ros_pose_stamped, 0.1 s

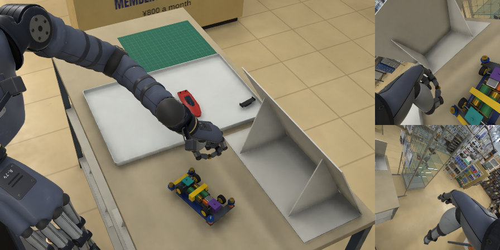R 472 -189 468, 0 0 -100, 100 0 0, 96, tips 15 -12 123, 21 106 124, 4 106 125, -13 107 122, -28 104 102. L 493 362 67, 0 1 -100, -72 -69 0, 1, tips 17 -34 106, 18 -57 108, 7 -44 64, -10 -42 58, -22 -41 52. Base. Camera 789 -417 1010, -30 65 -70, 91 42 0
right_pose: {position: {x: 0.4723, y: -0.1891, z: 0.4679}, orientation: {x: 0.708, y: 0.707, z: 0.000, w: 0.000}}
right_gripper: {position: 0.0960}
right_thumb: {thumb_x: 0.0149, thumb_y: -0.0121, thumb_z: 0.1231}
right_index: {index_x: 0.0211, index_y: 0.1057, index_z: 0.1242}
right_middle: {middle_x: 0.0039, middle_y: 0.1063, middle_z: 0.1253}
right_ring: {ring_x: -0.0125, ring_y: 0.1067, ring_z: 0.1216}
right_little: {little_x: -0.0281, little_y: 0.1044, little_z: 0.1022}
left_pose: {position: {x: 0.4931, y: 0.3620, z: 0.0665}, orientation: {x: -0.920, y: 0.392, z: 0.001, w: 0.003}}
left_gripper: {position: 0.0015}
left_thumb: {thumb_x: 0.0173, thumb_y: -0.0343, thumb_z: 0.1063}
left_index: {index_x: 0.0184, index_y: -0.0573, index_z: 0.1078}
left_middle: {middle_x: 0.0067, middle_y: -0.0443, middle_z: 0.0641}
left_ring: {ring_x: -0.0104, ring_y: -0.0417, ring_z: 0.0577}
left_little: {little_x: -0.0217, little_y: -0.0414, little_z: 0.0522}
base: {forward: 0.0000, left: 0.0000, turn_left: 0.000}

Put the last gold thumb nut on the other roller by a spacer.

right_pose: {position: {x: 0.4724, y: -0.1890, z: 0.4678}, orientation: {x: 0.708, y: 0.707, z: 0.000, w: 0.000}}
right_thumb: {thumb_x: 0.0149, thumb_y: -0.0120, thumb_z: 0.1231}
left_pose: {position: {x: 0.5153, y: 0.3103, z: 0.0672}, orientation: {x: -0.914, y: 0.406, z: -0.002, w: 0.000}}
left_gripper: {position: 0.0000}
left_thumb: {thumb_x: 0.0178, thumb_y: -0.0376, thumb_z: 0.1047}
left_index: {index_x: 0.0190, index_y: -0.0544, index_z: 0.1063}
left_middle: {middle_x: 0.0068, middle_y: -0.0443, middle_z: 0.0640}
left_ring: {ring_x: -0.0104, ring_y: -0.0411, ring_z: 0.0583}
left_little: {little_x: -0.0212, little_y: -0.0410, little_z: 0.0527}
